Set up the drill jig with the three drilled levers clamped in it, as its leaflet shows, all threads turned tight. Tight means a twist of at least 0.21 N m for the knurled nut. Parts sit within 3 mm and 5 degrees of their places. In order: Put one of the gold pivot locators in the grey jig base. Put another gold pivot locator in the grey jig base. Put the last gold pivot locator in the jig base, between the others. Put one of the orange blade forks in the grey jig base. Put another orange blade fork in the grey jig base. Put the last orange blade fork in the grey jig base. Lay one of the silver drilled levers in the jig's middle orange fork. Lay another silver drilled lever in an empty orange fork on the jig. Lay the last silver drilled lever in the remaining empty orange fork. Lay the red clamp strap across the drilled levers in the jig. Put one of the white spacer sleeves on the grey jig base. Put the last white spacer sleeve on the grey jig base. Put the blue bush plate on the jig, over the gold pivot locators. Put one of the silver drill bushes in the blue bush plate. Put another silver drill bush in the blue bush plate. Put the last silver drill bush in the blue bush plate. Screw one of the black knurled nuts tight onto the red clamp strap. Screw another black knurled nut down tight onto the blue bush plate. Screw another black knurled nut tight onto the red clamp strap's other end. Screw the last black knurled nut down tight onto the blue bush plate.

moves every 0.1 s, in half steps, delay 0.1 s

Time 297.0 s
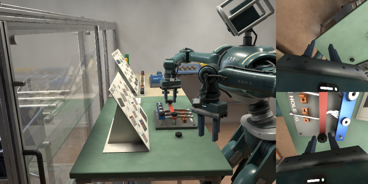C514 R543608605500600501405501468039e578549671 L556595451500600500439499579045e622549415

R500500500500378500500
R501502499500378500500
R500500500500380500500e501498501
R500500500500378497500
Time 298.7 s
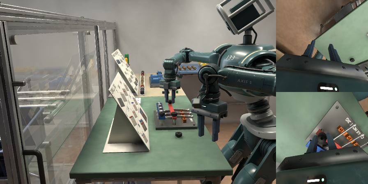C514 R543608606501600501579500438030e578549671 L556595451500600500439500579045e622548415

R503500497500512500500
R503500497500540500500
R503500497500570500500e500496500
R503500497500598500500
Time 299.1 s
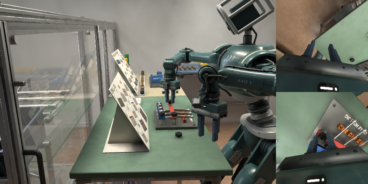C514 R543608606501600501566500425030e578549671 L556595451500600500439500579045e622548415

R504500496500616500500
R504500496500622500500
R504500496500622500500e500498500
R504500496500622500500
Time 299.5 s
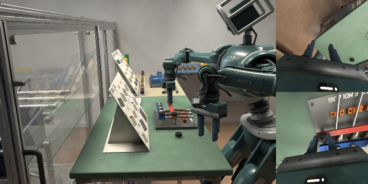C514 R543608606501600501491501400030e578549671 L556595451500600500439500579045e622548415

R504500496500624500500
R504500496501624501500e497498497
R504500496501622501500
R503500494500622500500
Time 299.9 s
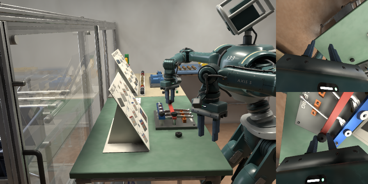C514 R543608606500600501417501444030e578549671 L556595451500600500439500579045e622548415

R503500494499624499500e497498497
R503500494500624500500
R503500494500622500500
R503500494499622501500
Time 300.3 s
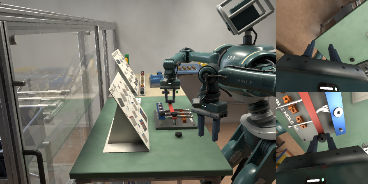C514 R543608606501600502404500528030e578548671 L556595451500600500439500579045e622548415

R501500496499624501500e501500501
R501500496499624501500
R501500496499622501500
R503500497500622503500e500496500 Le501500501
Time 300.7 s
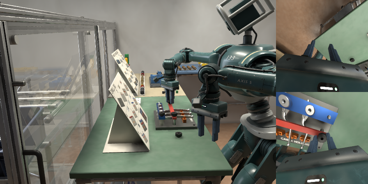C514 R543608606502600501461500592029e578549671 L556595451500600500439500579045e622548415

R504500496501624501500
R504500496501624501500
R504500496501622501500
R504500496501622501500e499500499
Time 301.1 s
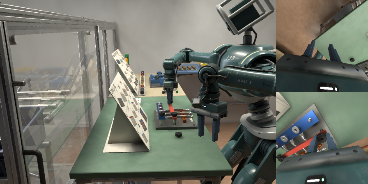C514 R543608606501600500546499589029e578549671 L556595451500600500439500579045e622548415

R503500494503624500500
R503500494501624499500
R503500494500614500500e496498496
R503500494500594500500
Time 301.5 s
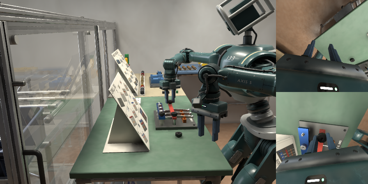C514 R543608606501600501598499522029e578549671 L556595451500600500439500579045e622548415

R503500494501566499500
R503500494500534500500
hold
hold
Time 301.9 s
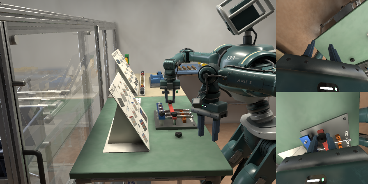C514 R543608606500600501598500483029e578549671 L556595451500600500439500579045e622548415

R500500500500500500500
hold
hold
hold
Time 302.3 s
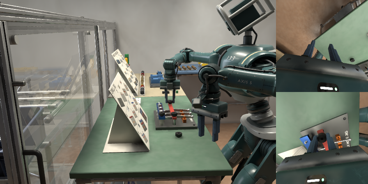C514 R543608606500600501598500483029e578549671 L556595451500600500439499579045e622548415

R501500499500500500510
hold
hold
hold
hold
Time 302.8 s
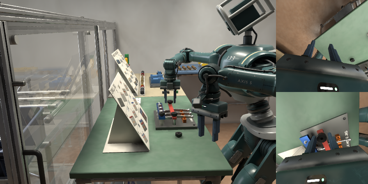C514 R543608606500600501598500483039e578549671 L556595451500600500439499579045e622548415

R500500500499482499500
R500500497500452497500
R500500497501420499500
R501500499500396500500
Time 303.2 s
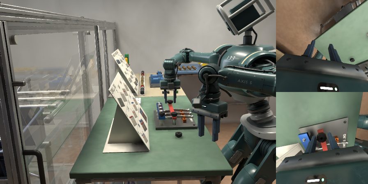C514 R543608605501600501600499505039e578549671 L556595451500600500439499579045e622548415

R501500499500382500500e501494501
R500500500500378500500
R500500500500378500500
R500500500501380499500
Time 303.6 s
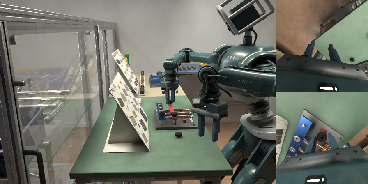C514 R543608605501600501563499578039e578549671 L556595451500600500439499579045e622548415

R500500500501378499500
R500500500499378499500e500496497
R500500500499378499500
R499498501500380500500
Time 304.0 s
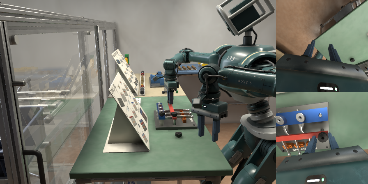C514 R543608605501600501480499598039e577549671 L556595451500600500439499579045e622548415

R500500500500378500500
R500500500500378500500e503498503
R500500500500378500500
R500500500501378499500
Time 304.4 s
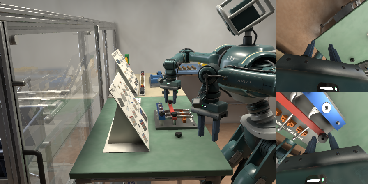C514 R543608605500600501412499547039e578549671 L556594451500600500439499579045e622548415

R500502500501380499500
R500500500499380499500e501494499
R500500500499378499500
R500498500500378500500
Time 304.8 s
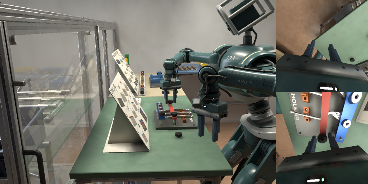C514 R543608605500600501407500462039e578549671 L556595451500600500439499579045e622548415

R500500500501378499500
R500500500501378499500
R500500500500378500500e501498501
R500500500500378500500
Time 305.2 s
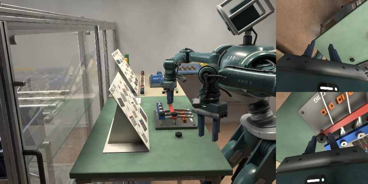C514 R543608605500600501470501404039e578549671 L556595451500600500439499579045e622548415

R500502500501380499500
R500502500500380497500
R500500500499392499500e501494499
R500498500500414500500
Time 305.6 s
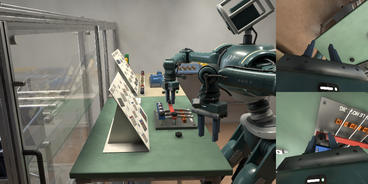C514 R543608605501600500554500416039e578549671 L556595451500600500439500579045e622547415

R500498500500444500500
hold
R500502500500494500500
R500500500
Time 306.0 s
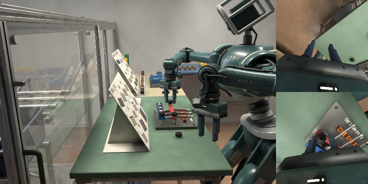C514 R543608605501600500578499438039e578548671 L556595451500600500439499579045e622548415

R500500500500500500461
hold
hold
hold
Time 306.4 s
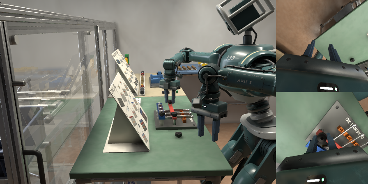C514 R543608606501600500579500438031e578548671 L556595451500600500439500579045e622548415

hold
R503500497500520500500
R503500497500550500500
R503500497500580500500
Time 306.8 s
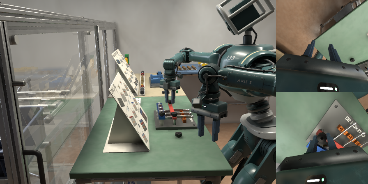C514 R543608606501600501572500431031e578548671 L556595451500600500439500579045e622548415

R503500497500604500500
R504500496500618500500e500498500
R504500496501624499500
R504500496501624499500
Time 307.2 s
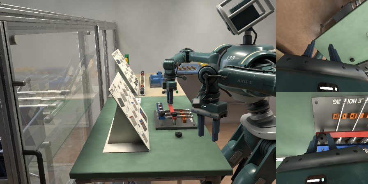C514 R543608606501600500506500400031e578549671 L556595451500600500439500579045e622548415

R504500496501622499500
R504500496501622499500e497494497
R506500494501624499500
R506500494501624499500
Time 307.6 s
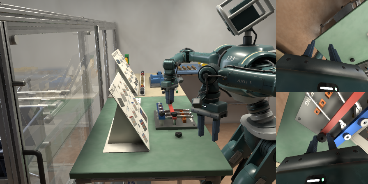C514 R543608606501600500427501432031e578549671 L556595451500600500439499579045e622548415

R504500493501622499500
R504500493499622499500
R503500494499622499500e499498499
R503500494499624499500
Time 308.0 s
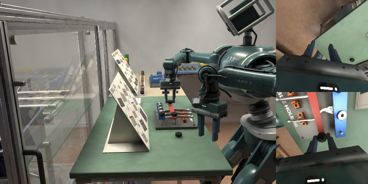C514 R543608606501600501401501513031e578549671 L556595451500600500439499579045e622549415

R502500493499624499500
R502500493500622500500
R502500493500622500500e497494497
R500500494500624500500
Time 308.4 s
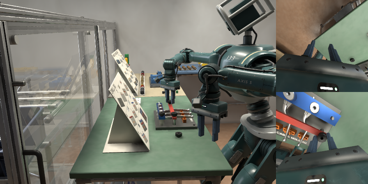C514 R543608606501600500447500585031e578549671 L556595451500600500439500579045e622548415

R500500494500624500500
R500500494500624500500
R501500496500622500500
R501500496500622500500e499498499
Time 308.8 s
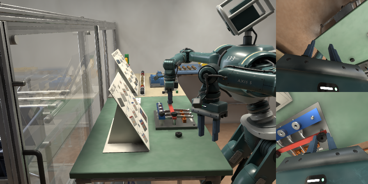C514 R543608606501600500532500595031e578549671 L556595451500600500439499579045e622548415

R501500496500622500500
R500500497500624500500
R500500497501624499500
R501500499501610499500e497496497
